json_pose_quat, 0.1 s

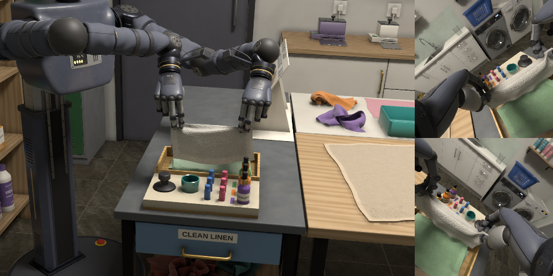R 543 -32 171, 11 1 -99, 63 -77 6, 2, tips 11 41 123, 24 55 125, 6 61 125, -10 43 56, -22 42 51. L 696 69 172, -5 -11 -99, -48 88 -7, 2, tips 22 -41 122, 23 -60 125, 6 -56 123, -11 -43 56, -22 -42 51. Base. Camera 1453 -1061 689, -57 73 -38, 78 63 4
{"right": {"position": [0.543, -0.032, 0.171], "rotation": [0.013, 0.940, 0.335, 0.055], "gripper": 0.002, "thumb": [0.011, 0.041, 0.123], "index": [0.024, 0.055, 0.125], "middle": [0.006, 0.061, 0.125], "ring": [-0.010, 0.043, 0.056], "little": [-0.022, 0.042, 0.051]}, "left": {"position": [0.696, 0.069, 0.172], "rotation": [0.038, 0.245, -0.968, 0.045], "gripper": 0.002, "thumb": [0.022, -0.041, 0.122], "index": [0.023, -0.060, 0.125], "middle": [0.006, -0.056, 0.123], "ring": [-0.011, -0.043, 0.056], "little": [-0.022, -0.042, 0.051]}, "base": [0.000, 0.000, 0.000]}

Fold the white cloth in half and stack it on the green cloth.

{"right": {"position": [0.548, -0.038, 0.158], "rotation": [0.019, 0.940, 0.336, 0.059], "gripper": 0.000, "thumb": [0.017, 0.058, 0.117], "index": [0.022, 0.048, 0.121], "middle": [0.005, 0.050, 0.120], "little": [-0.021, 0.041, 0.052]}, "left": {"position": [0.702, 0.063, 0.160], "rotation": [0.031, 0.247, -0.967, 0.051], "gripper": 0.000, "thumb": [0.018, -0.054, 0.116], "index": [0.022, -0.051, 0.122], "middle": [0.005, -0.051, 0.121], "little": [-0.021, -0.042, 0.052]}}
